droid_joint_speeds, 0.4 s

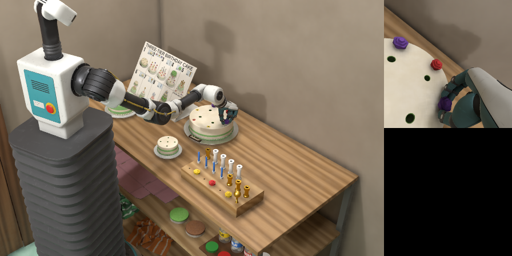R joints 41 16 47 5 -53 12, 630 -427 97, 0 -1 -100, 94 -35 0, 21, tips 13 26 124, 23 62 125, 6 63 125, -10 42 59, -21 41 53. Torso joints 446. Base. Camera -1228 -1228 1443, 73 39 -57, 47 -88 0

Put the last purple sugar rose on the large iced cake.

[0.01, 0.00, -0.01, 0.00, 0.00, 0.00, 0.75, 0.000, -0.021, 0.003, 0.000, 0.014, 0.003, 0.000, 0.015, 0.003, 0.000, 0.000, 0.000, 0.000, 0.000, 0.000, 0.000, 0.000, 0.000, 0.000]
